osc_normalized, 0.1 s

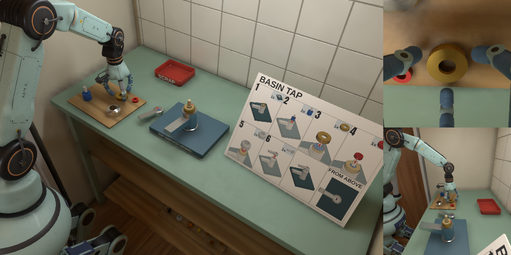R 459 90 34, 1 0 -100, 49 87 0, 61, tips 0 -39 146, 34 19 147, -34 19 146. Base. Camera -186 -751 823, 58 43 -69, 60 -80 0

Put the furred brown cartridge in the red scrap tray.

[0.000, -0.004, 0.081, 0.000, 0.000, 0.000, 0.14, 0.000, 0.017, 0.000, -0.017, -0.009, -0.001, 0.017, -0.008, 0.000, 0.000, 0.000, 0.000]
